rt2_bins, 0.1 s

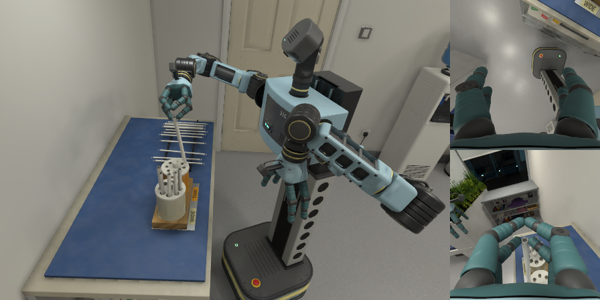R 500 -8 393, 43 86 -27, 85 -49 -19, 0, tips 18 -7 131, 19 7 131, -19 12 131, -19 -13 131. L 302 330 290, 0 0 -100, 0 -100 0, 112, tips 19 66 131, 19 -66 131, -19 -66 131, -19 66 131. Base. Camera 668 727 795, -35 -73 -58, -92 39 7

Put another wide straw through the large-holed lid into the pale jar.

0 130 135 126 128 123 132 255 128 128 128 128 128 128 128 128 128 128 128 128 128 128 128 128 128 128 0 128 128 128 128 128 128 128 128 128 128 128 128 128 128 128
